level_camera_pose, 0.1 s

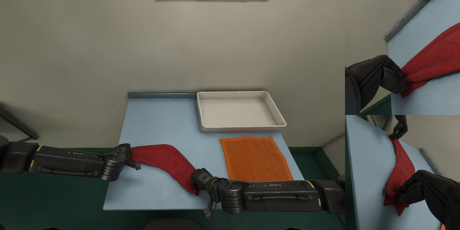R 94 654 163, -4 100 4, -62 -5 78, 0, tips 11 30 105, 18 41 105, 3 41 106, -11 40 103, -24 41 93. L -194 654 279, -1 100 6, 10 6 -99, 2, tips 13 -24 104, 16 -38 104, 3 -39 105, -11 -40 103, -24 -42 93. Base. Head 0 52. Camera 675, 0 78 62, 100 0 0
R523664291496600504438495578000t500500500i500500500m500500500r500500500l500500500 L451664320499600506510506401002t500500500i500500500m500500500r500500500l500500500 B500500500 E500500

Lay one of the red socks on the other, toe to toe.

R524663291496600505438494578043t501476499i500530501m500528500r498534501l499531500 L452663319499600506510506401050t500520501i502463503m500465502r499467500l501469500 E499500
